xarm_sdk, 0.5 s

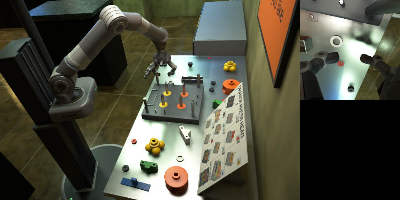R 574 304 56, 0 0 -100, -98 19 0, 46, tips 0 -36 158, 30 125 157, 0 33 160, -30 125 157. Base. Camera 517 -929 863, -4 77 -63, 99 -6 -14
arm.set_servo_cartesian([574.0, 303.7, 56.0, -180.0, 0.1, -100.9])
arm.set_gripper_position(259)
arm.move_thumb(0.0, -36.2, 157.8)
arm.move_index(30.3, 124.8, 156.7)
arm.move_middle(0.0, 33.4, 159.7)
arm.move_ring(-30.3, 124.8, 156.7)
base.move(0.0, 0.0, 0.0)

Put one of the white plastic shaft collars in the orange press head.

arm.set_servo_cartesian([600.7, 288.2, 66.6, -180.2, -0.1, -140.9])
arm.move_thumb(0.0, -36.4, 158.5)
arm.move_index(30.3, 124.9, 156.6)
arm.move_middle(0.0, 34.1, 159.9)
arm.move_ring(-30.3, 124.9, 156.6)
